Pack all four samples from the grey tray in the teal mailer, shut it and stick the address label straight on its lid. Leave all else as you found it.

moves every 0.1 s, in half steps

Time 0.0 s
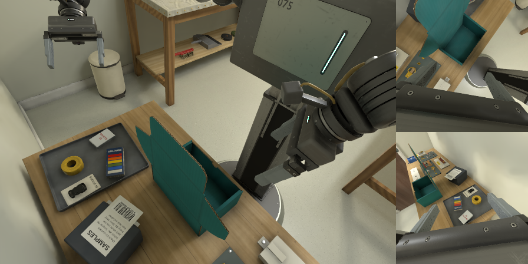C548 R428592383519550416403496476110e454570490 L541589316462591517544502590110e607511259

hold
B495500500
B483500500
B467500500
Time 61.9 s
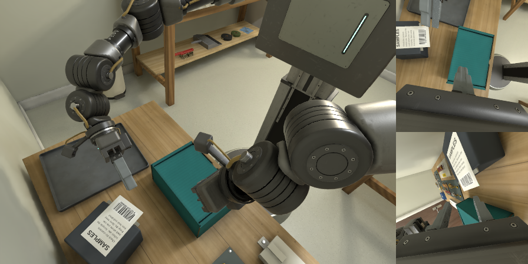C548 R471626315551550430478586545055e468572418 L511612311468587539578500563000e596532291

R472496501511542461500
R472496501513542461506
R471496505512542463500
R471494503510540463503
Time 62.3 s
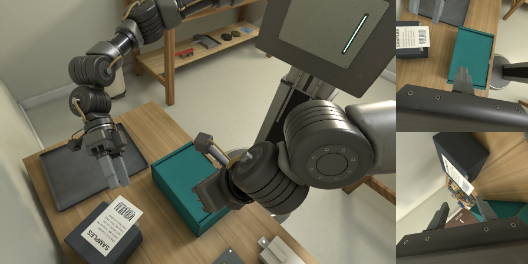C548 R465625316542544420515583554064e467579425 L511612311468587539578500563000e596532291

R475496503508534467500
R480498502507528475500
R488500501504516486500
hold
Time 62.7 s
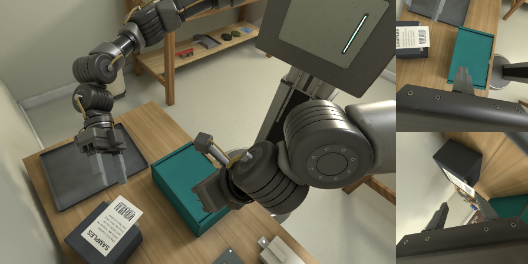C548 R462625316535541416537577553064e467584430 L511612311468587539578500563000e596532291

hold
R502500500500500500500
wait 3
R505510493500498500500
R508522485500496500500
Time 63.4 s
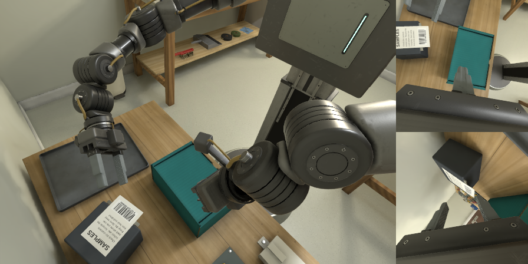C548 R462626316535541416537577553064e468585429 L511612311468587539578500563000e596532291

R513526475
R514522469
R514516469
R511512475
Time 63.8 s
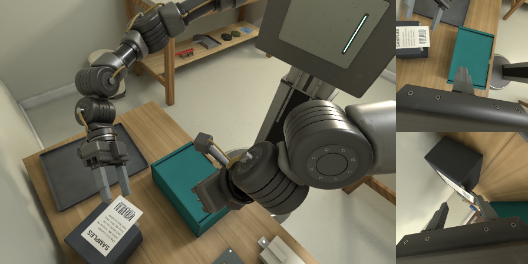C548 R464630310536541416536577553064e471585422 L511612311468587539578500563000e596532291

R508506485
R503502494
hold
R500498500500500500460
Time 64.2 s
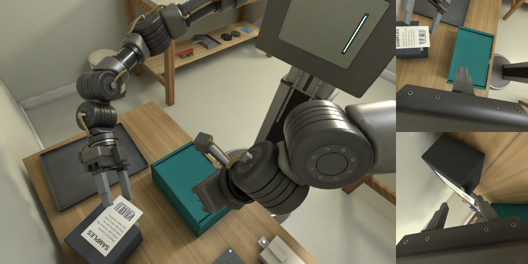C548 R465631308536541416536577553064e472586420 L511612311468587539578500563000e596532291

R500498500500500500460
R500500500500500500460
hold
R500500500500500500460
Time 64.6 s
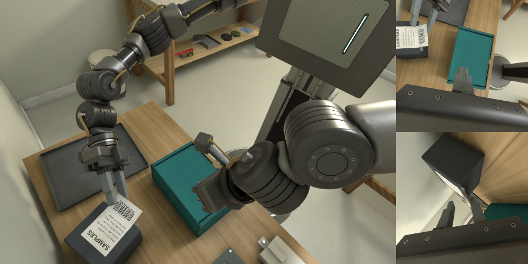C548 R465631308536541416536576553027e472585420 L511612311468587539578500563000e596532291

R500498500500500500466
hold
hold
hold
